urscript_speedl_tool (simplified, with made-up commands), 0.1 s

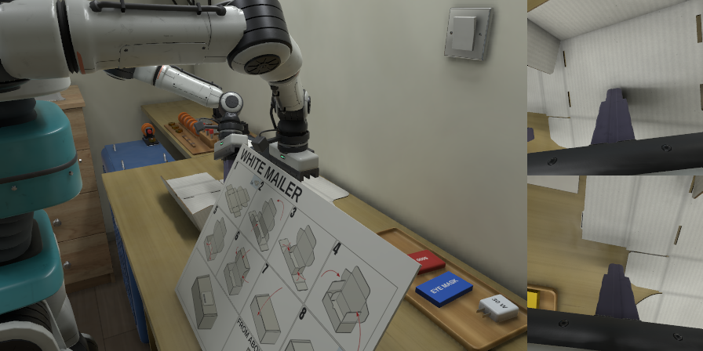R 54 450 839, 0 100 0, -46 0 89, 0. L -100 476 987, -2 86 -50, -45 44 77, 0. Base. Camera 494, -1 38 93, 100 3 0

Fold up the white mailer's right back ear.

right: speedl(in_tool([0.000, 0.000, 0.000, 0.00, 0.00, 0.00]), a=5)
right: rq_move(255)
left: speedl(in_tool([0.000, 0.000, 0.000, 0.00, 0.00, 0.00]), a=5)
left: rq_move(255)
set_base([0.000, 0.000, 0.00])
